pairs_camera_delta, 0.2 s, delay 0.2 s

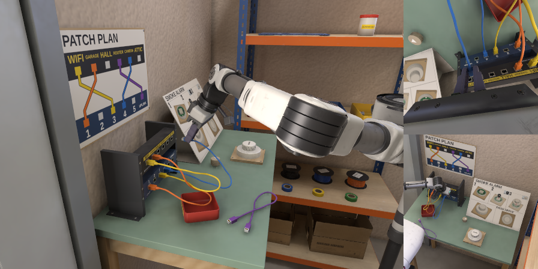R -37 9 874, -43 75 50, -38 34 -86, 12. Camera 1407, 0 -93 -37

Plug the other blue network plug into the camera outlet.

position x=-25 y=+15 z=+1 rotation rx=-0.4 ry=-5.7 rz=-2.4 grip=-12
